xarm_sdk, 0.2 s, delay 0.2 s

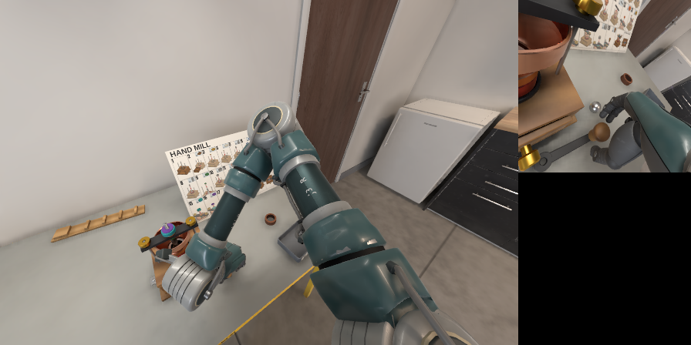R 370 -100 48, 1 0 -100, 53 -85 0, 48, tips 14 16 124, 24 79 125, 6 78 126, -10 40 66, -21 40 59. Base. Camera 125 -51 587, 66 -44 -61, -56 -83 0
arm.set_servo_cartesian([370.0, -100.4, 47.5, 179.8, -0.3, 32.1])
arm.set_gripper_position(421)
arm.move_thumb(14.5, 15.8, 124.1)
arm.move_index(23.8, 78.5, 125.3)
arm.move_middle(6.4, 78.2, 125.6)
arm.move_ring(-9.6, 40.2, 65.6)
arm.move_little(-21.2, 39.6, 59.2)
base.move(0.0, 0.0, 0.0)

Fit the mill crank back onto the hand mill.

arm.set_servo_cartesian([370.2, -100.2, 47.6, 179.8, -0.4, 32.1])
arm.set_gripper_position(195)
arm.move_thumb(14.9, 29.4, 124.1)
arm.move_index(23.8, 64.7, 125.3)
arm.move_middle(6.4, 64.2, 125.6)
arm.move_little(-20.8, 39.6, 59.1)
base.move(0.0, -0.1, 0.0)
